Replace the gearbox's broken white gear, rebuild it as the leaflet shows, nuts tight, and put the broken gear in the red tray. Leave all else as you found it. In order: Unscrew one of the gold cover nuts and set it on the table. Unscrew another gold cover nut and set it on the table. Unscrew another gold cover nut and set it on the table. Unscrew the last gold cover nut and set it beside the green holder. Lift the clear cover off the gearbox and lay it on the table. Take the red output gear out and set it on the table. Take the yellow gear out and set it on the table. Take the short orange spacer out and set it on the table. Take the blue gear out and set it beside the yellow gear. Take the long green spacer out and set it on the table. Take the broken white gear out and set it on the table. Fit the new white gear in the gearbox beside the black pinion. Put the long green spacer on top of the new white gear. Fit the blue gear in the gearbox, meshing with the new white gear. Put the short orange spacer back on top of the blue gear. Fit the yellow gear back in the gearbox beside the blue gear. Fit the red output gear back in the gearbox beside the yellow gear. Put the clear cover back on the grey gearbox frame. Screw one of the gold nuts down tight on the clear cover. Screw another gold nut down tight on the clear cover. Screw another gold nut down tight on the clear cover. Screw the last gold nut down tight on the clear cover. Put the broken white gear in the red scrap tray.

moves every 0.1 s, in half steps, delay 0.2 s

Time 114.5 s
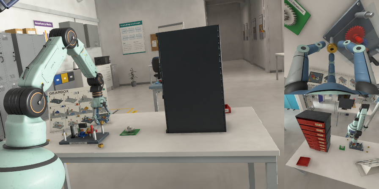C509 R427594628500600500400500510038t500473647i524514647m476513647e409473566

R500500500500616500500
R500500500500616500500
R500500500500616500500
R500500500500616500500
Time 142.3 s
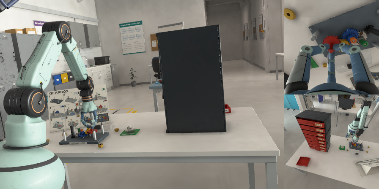C509 R415596614500600500453500588010t500486644i511506642m489506642e404466560

Rt500490504i512507506m488507506
Rt500497501i504502502m497502502
Rt500501500i499499500m501500500
Rt500507499i492496499m507496499
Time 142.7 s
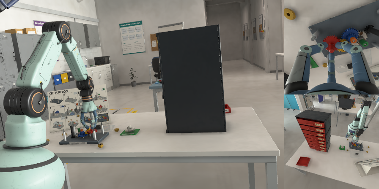C509 R415596614500600500453500588031t500477647i521512648m479512648e404466560

Rt500507499i493496499m507496499
Rt500506499i494497499
Rt500505500i494497499m505497499
Rt500505500i495497500m505497500
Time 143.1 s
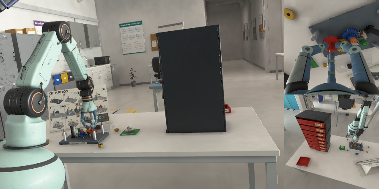C509 R415596614500600500453500588018t500484647i515508647m485508647e404466560

Rt500504500i495497500
Rt500501499i498499499m501499499
R500502500t500505497i493496495m506496495
Rt500509495i488493492m511494492
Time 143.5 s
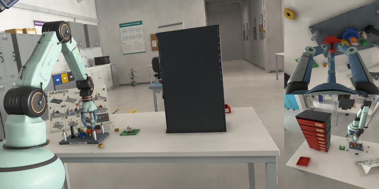C509 R415596614500600500453500588010t500487647i511506648m489507647e404466560

Rt500511495i487492492m514493492
R500496500t500510495m513493493
R500480500
R502462499
